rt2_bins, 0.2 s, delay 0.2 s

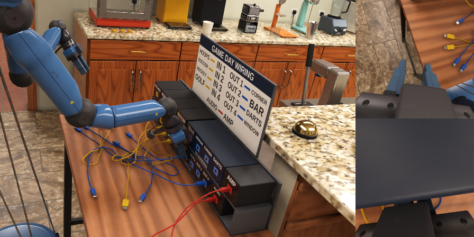R 669 -129 865, 41 0 -91, 1 -100 0, 14. L 380 440 993, 52 -29 -80, -46 -89 2, 34. Base. Camera 81 -1300 1662, 38 81 -44, 92 -36 14

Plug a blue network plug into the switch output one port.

0 132 128 128 128 128 128 255 128 128 128 128 128 128 163 128 128 128
